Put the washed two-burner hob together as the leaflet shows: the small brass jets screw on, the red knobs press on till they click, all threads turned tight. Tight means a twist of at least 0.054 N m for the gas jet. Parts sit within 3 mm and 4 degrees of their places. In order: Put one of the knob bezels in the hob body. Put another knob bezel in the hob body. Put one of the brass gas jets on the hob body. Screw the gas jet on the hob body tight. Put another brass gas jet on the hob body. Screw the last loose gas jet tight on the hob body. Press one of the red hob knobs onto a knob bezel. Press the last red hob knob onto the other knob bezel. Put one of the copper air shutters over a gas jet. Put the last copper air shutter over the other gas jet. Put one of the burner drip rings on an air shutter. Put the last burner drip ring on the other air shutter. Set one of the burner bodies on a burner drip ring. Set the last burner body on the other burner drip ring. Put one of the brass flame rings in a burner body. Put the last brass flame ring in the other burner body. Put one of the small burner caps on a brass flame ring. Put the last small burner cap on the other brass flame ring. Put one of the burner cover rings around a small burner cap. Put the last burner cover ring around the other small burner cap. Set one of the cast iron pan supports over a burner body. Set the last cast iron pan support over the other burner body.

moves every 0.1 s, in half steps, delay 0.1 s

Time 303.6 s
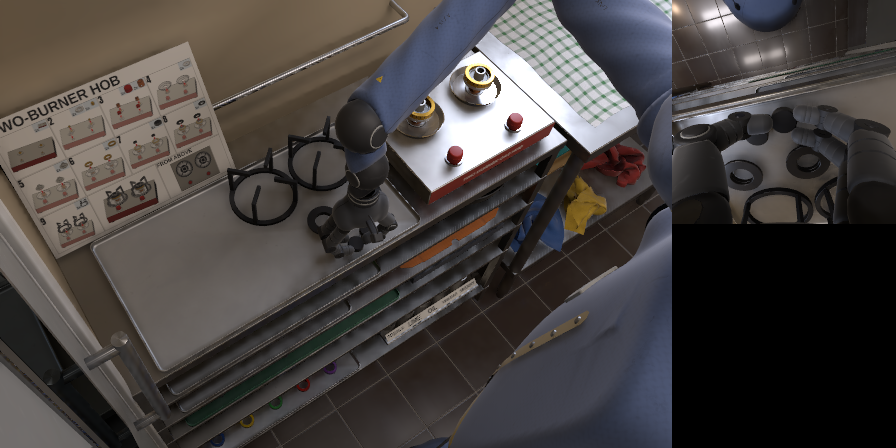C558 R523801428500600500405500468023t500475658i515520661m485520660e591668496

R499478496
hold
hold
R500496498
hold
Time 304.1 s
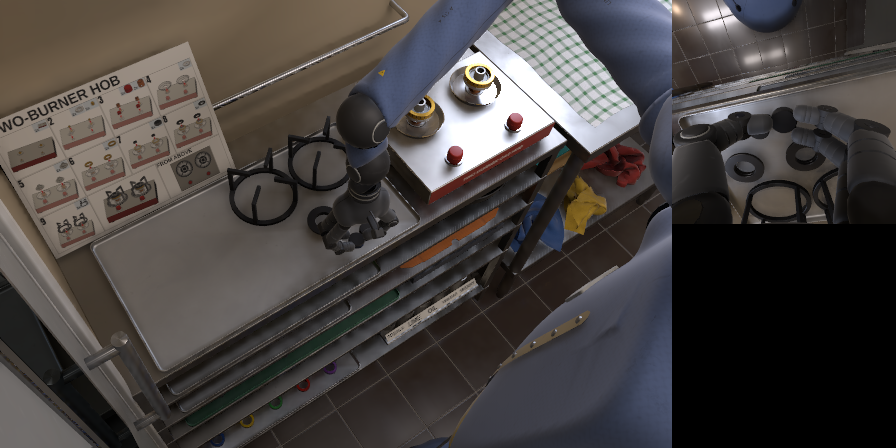C558 R523797428500600500405500468023t500475659i515520661m485520660e591665496

R501492498
R502482500
R506466507500498500500
R515450519500494500500
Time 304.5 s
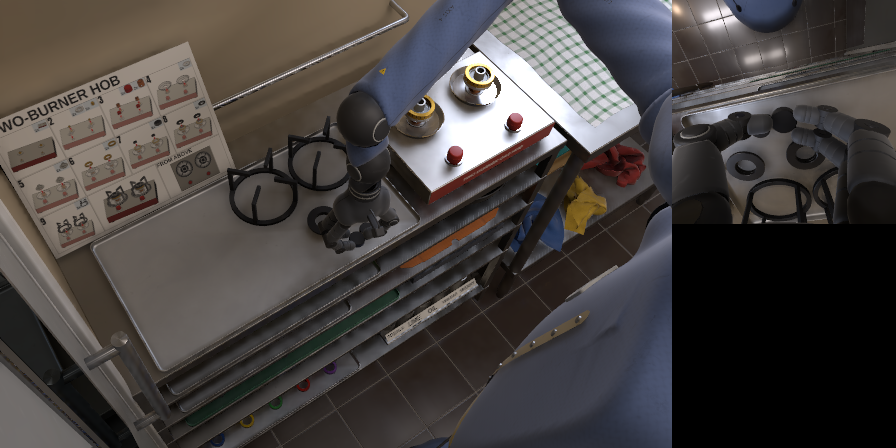C558 R523796428500600500405500468023t500475659i515520661m485520660e592664497

R529440536500494500500
R543436558500494500500
R554442571500494498500
R558450579500494498500e615464516
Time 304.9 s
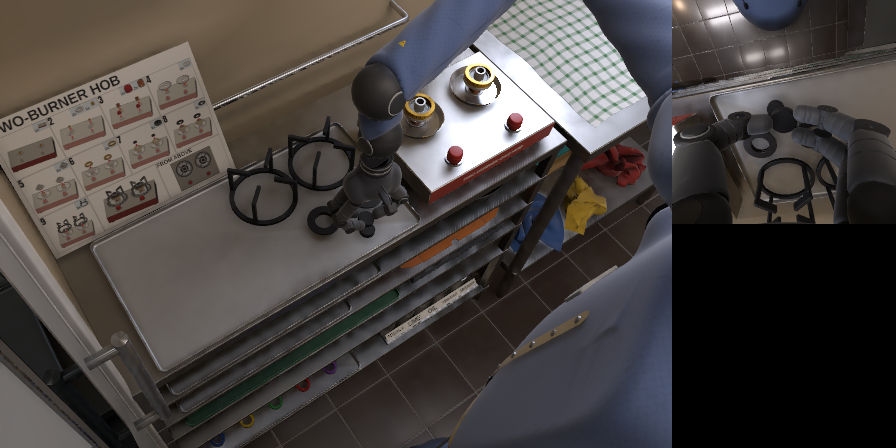C558 R527786434499600500406499465023t500475659i515520661m485520660e604656500

R558458581501494498500e614468512
R558462581501494498500e615476507
R559466583501494498500e610482503
R561472584501494498500e613490500
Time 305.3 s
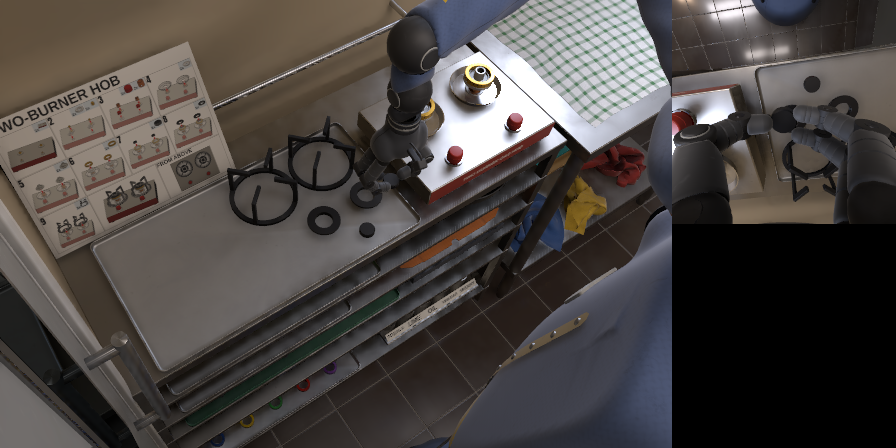C558 R540776451499600500408499461023t500475659i515520661m485520660e628649502

R562474586502494500500e610492494
R562476586502494500500e602496490
R562478588501494498500e600500488
R562480588501494498500e595502485
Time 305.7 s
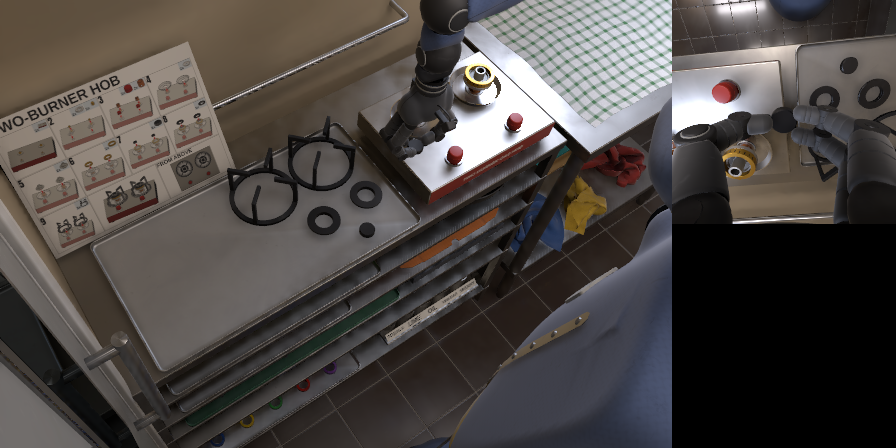C558 R554770472499600500410499456023t500475659i515520661m485520660e651647501

R562482586502494500500e590504482
R564482586502494500500e582506480
R564484587501496498500e576510482
R562486586501496498500e566510482
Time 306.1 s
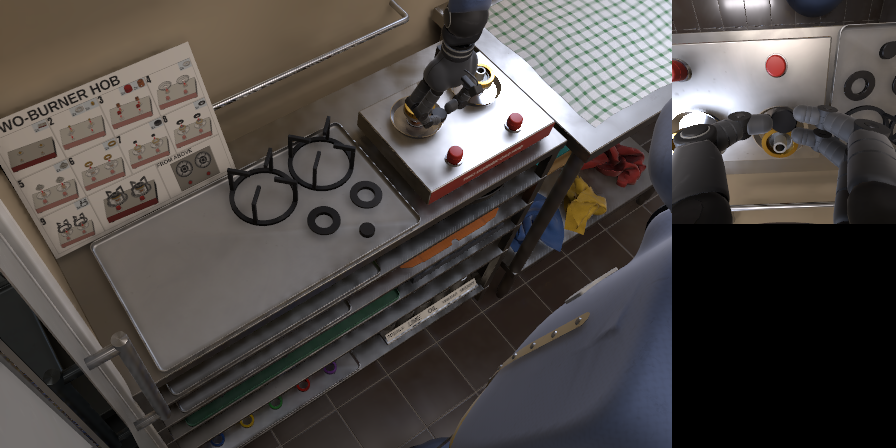C558 R568767491499600500412499452023t500475659i515520661m485520660e670648497

R562488586502494500500e563510481
R564490587502494500500e555508481
R564492586502494500500
R561494584502494500500
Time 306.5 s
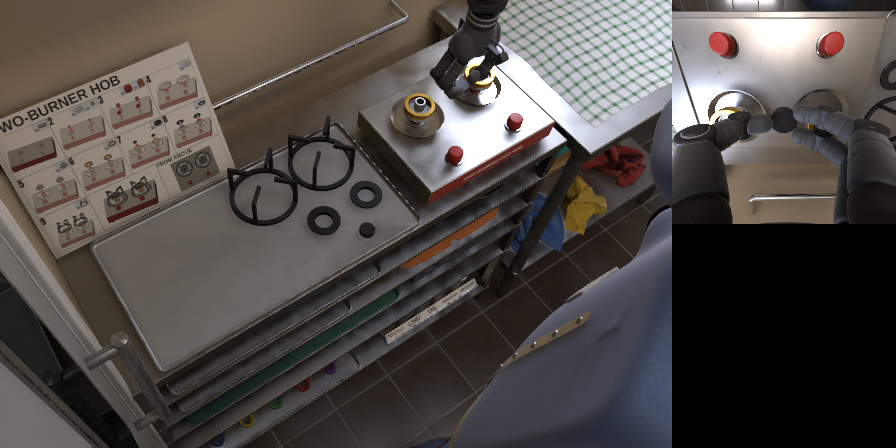C558 R581765510499600499414499449023t500475659i515520661m485520660e684649493

R557498577501494498500
R546502563501494498500
R528508541
R512514516504496499500e502502500
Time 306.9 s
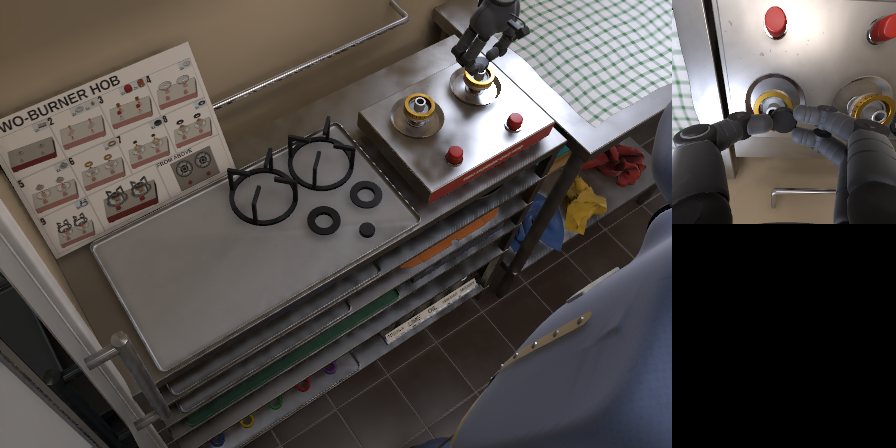C558 R592765525500600499416499445023t500475659i515520661m485520660e691652490

R502512500
hold
hold
hold
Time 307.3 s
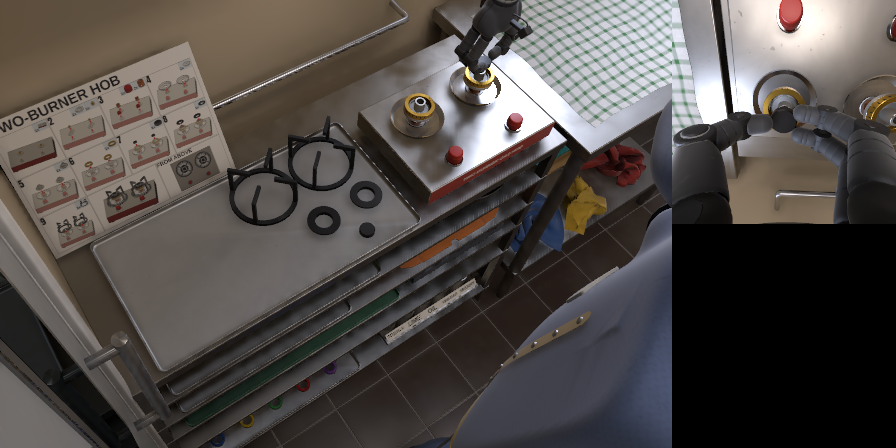C558 R595768528500600500418500443023t500475659i515520661m485520660e691652490

R499504496
R499512496
R499516496
R499516496
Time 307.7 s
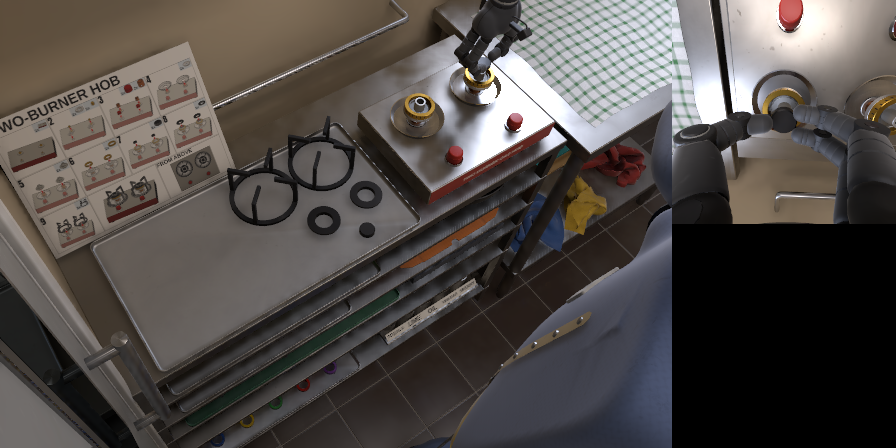C558 R595769528500600500418500443023t500475659i515520661m485520660e691652490

R501514496
R501510496
R501508498
R500506498
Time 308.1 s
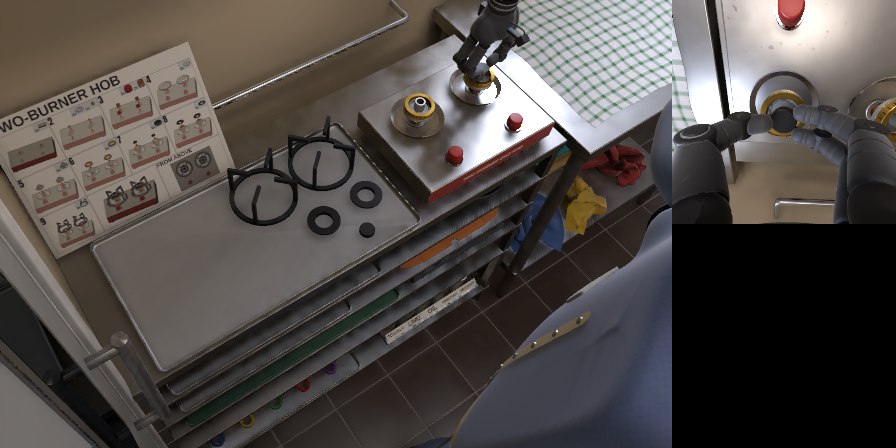C558 R595773528500600500418500443023t500475658i515520661m485520660e690654491

hold
Rt500504499i500495497m500494497
hold
hold
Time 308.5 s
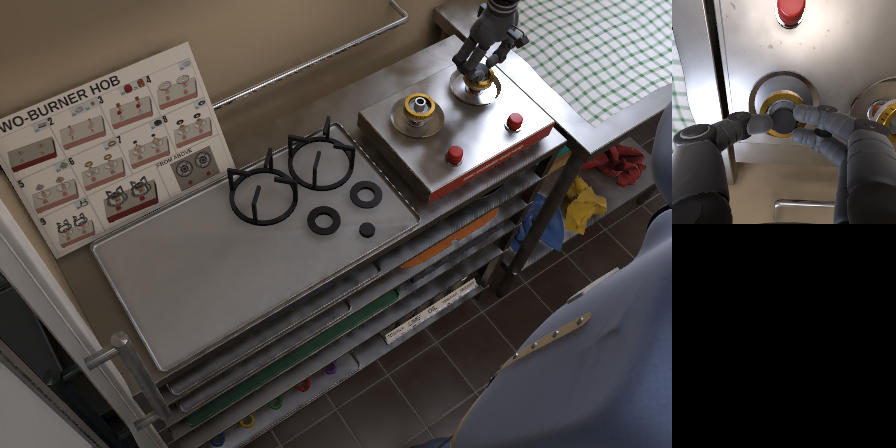C558 R594774528500600500418500443023t500475659i515520660m485521660e690654491

R501498496t500504499i500496499m500496499
Rt500501500i500499500m500499500
Rt500499500i500501500m500501500
Rt500498500i500503500m500503500
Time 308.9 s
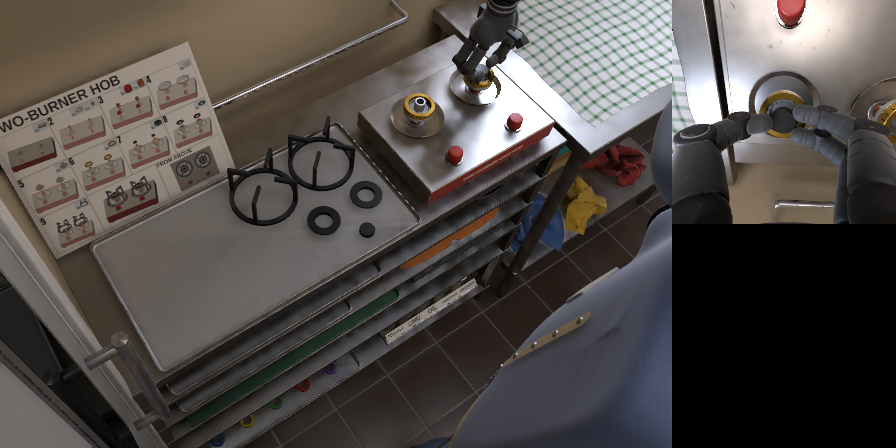C558 R594774528500600500418500443023t500475659i515519660m485520660e690654491

Rt500496500i500504500m500504500
Rt500495500i500505500m500505500
Rt500497500i500505500m500505500
Rt500500499i500504500
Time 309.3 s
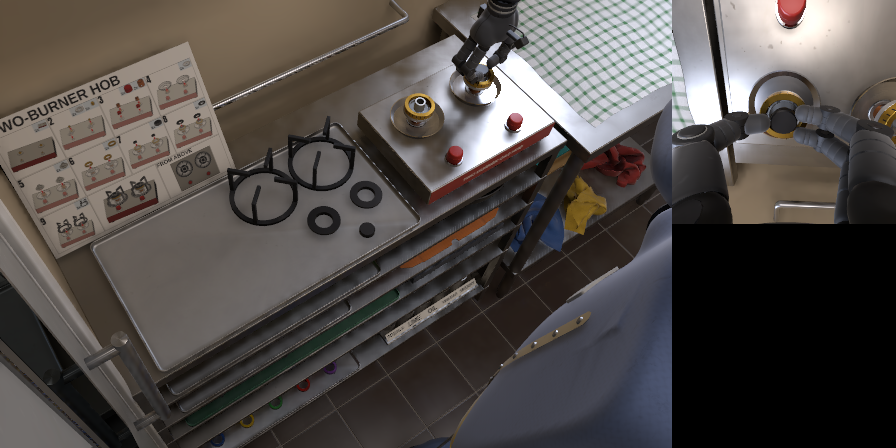C558 R595774528500600500418500443030t500471659i515523660m485524661e690654491

Rt500501500
hold
Rt500501500
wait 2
R499486496
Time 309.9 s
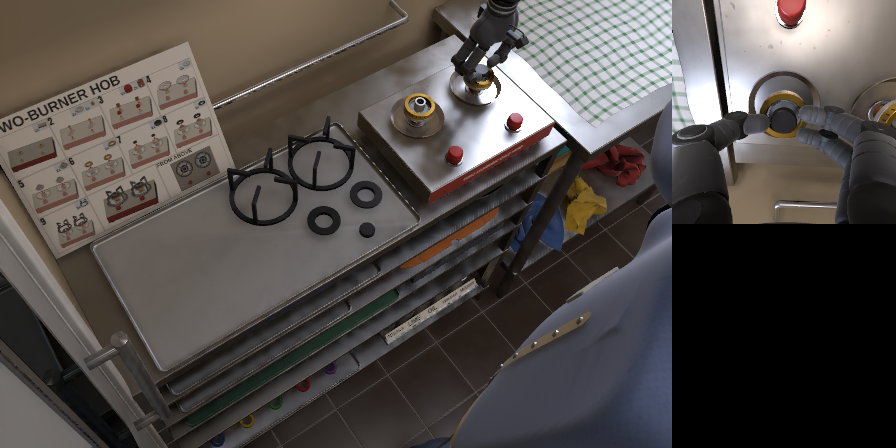C558 R595774528500600500418500443033t500471658i515527660m485527661e690654491

R496476493t500499500i500501500
R481474474
R465480449e481488507
R449488426
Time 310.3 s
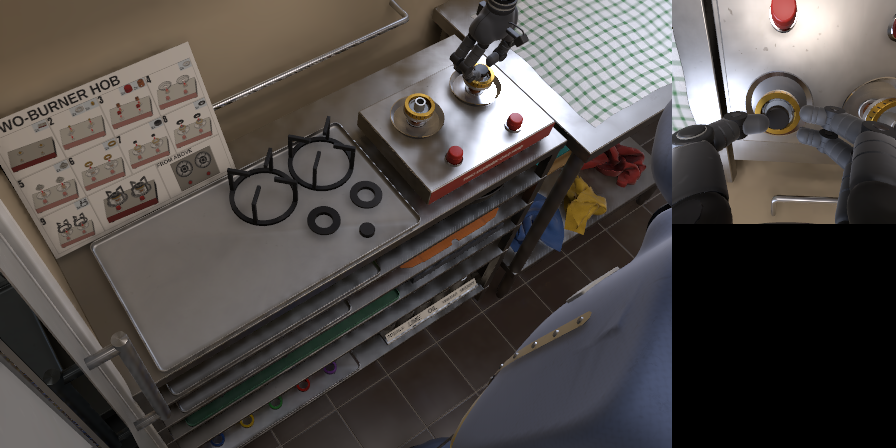C558 R592771525500600500418500443034t500471658i515528660m485527661e690653491

R441492415
R437498408498500500500
R437500408e453496517
R436502406e441490518
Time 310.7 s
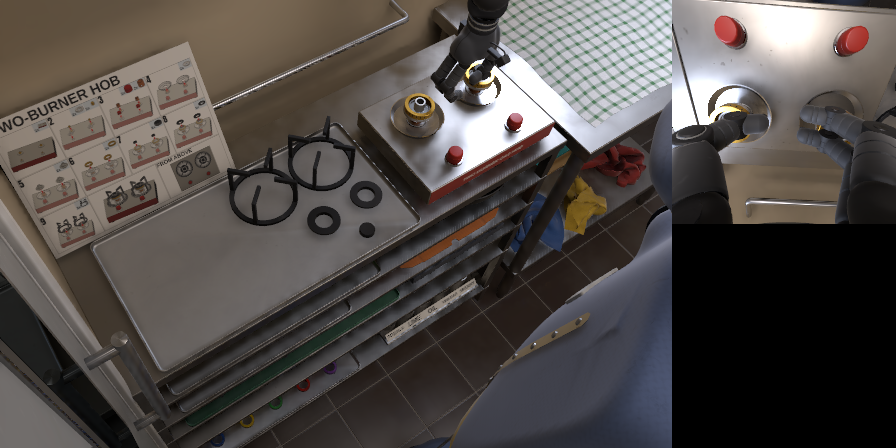C558 R580770508500600500417500444035t500471658i515528660m485527661e683651494

R435502409e439492519
R437506408e432498518
R437506408e428498517
R437508408e424500516
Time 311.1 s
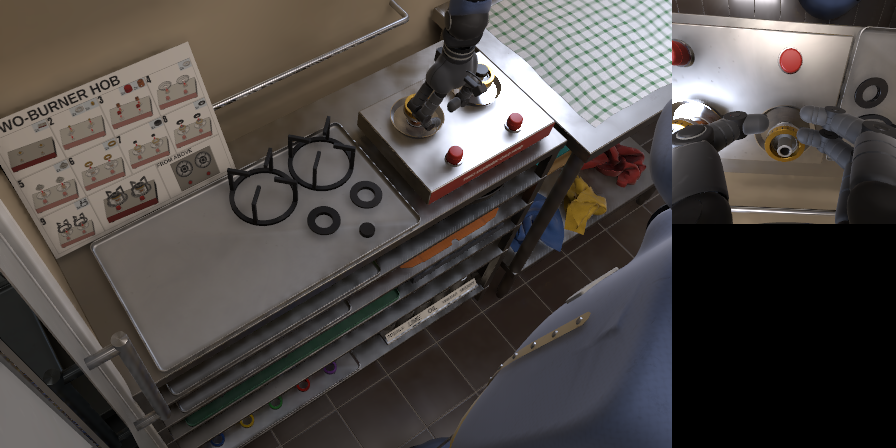C558 R566772489501600501417501444035t500471658i515528660m485527661e668649498

R437510408e421504515
R437512408e417506514
R437514410e410508511
R437516408e405510508
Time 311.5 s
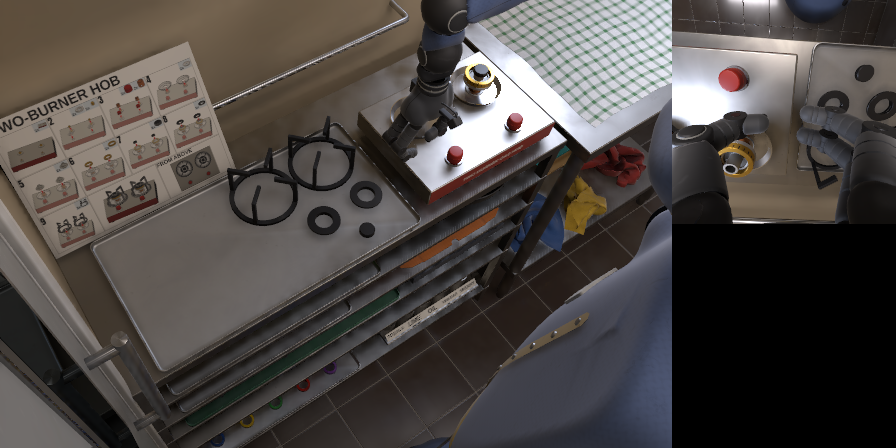C558 R553775471500600500417501444035t500471658i515528660m485527661e650649501

R437520410e407516506
R440524412e403522500
R440530412e403522499
R443538417e400528493
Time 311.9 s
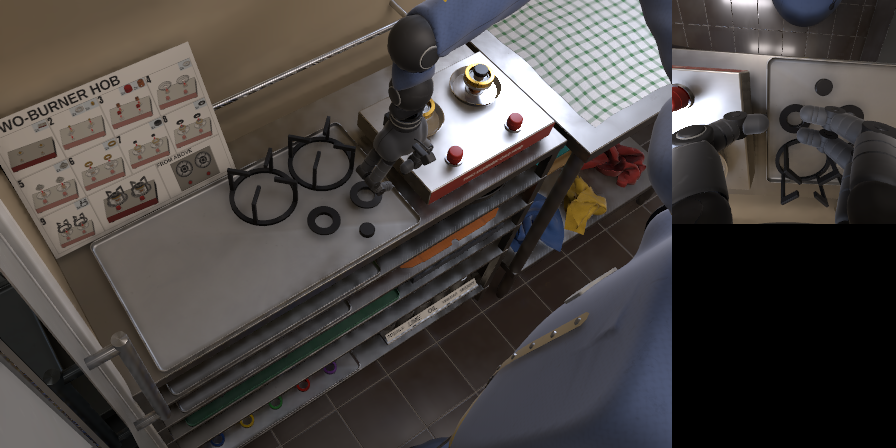C558 R540780453501600500418501443035t500471658i515528660m485527661e627651502

R449544426e409534491
R462548443
R479550464
R492538483
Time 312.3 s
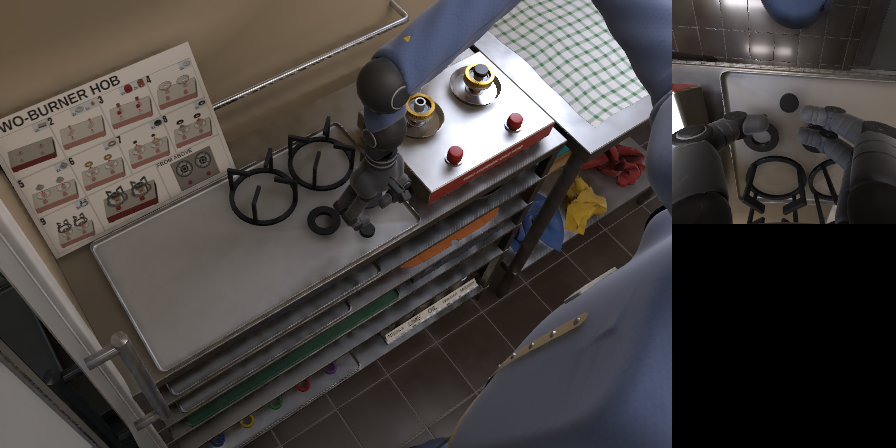C558 R530790439501600500418501443035t500471658i515528660m485527661e606657500

R499524494
R501510496
hold
hold
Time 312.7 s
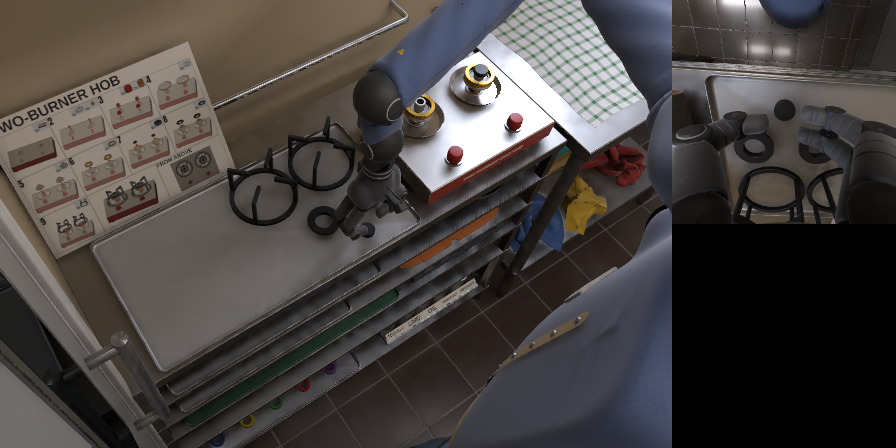C558 R530795438500600500418500443035t500471658i515528660m485527661e603662500

hold
R500510498
R500522500
R500530498
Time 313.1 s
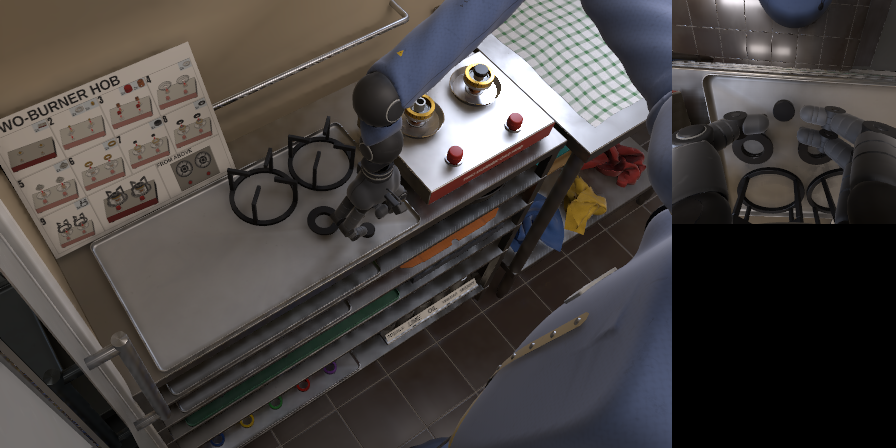C558 R529796438500600500418500443035t500471658i515528660m485527661e603663500

R500528498
R501522498
R501516498e502512500
R499510496e500506500
